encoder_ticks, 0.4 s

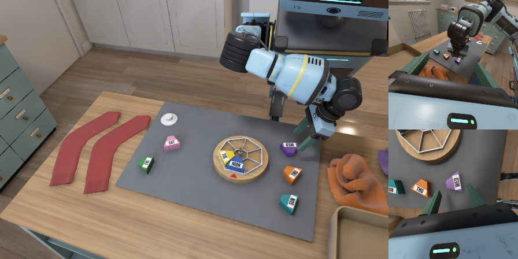R joints 150 8 -107 96 -73 99 164, 475 -63 884, 5 -41 -91, -99 -13 1, 60. L joints 71 55 6 137 -74 66 -7, 408 189 1072, 40 -88 -24, -91 -39 -12, 110. Torso joints 274. Base. Camera 1101 -201 1600, -64 -21 -74, -21 97 -9
3749,2139,832,3141,1218,3176,3913,60,2861,2677,2116,3610,1210,2794,1964,110,274,0,0,2048

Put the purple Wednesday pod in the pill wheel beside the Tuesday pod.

3745,2140,831,3142,1216,3172,3919,60,2861,2677,2117,3610,1211,2794,1963,110,274,0,0,2048
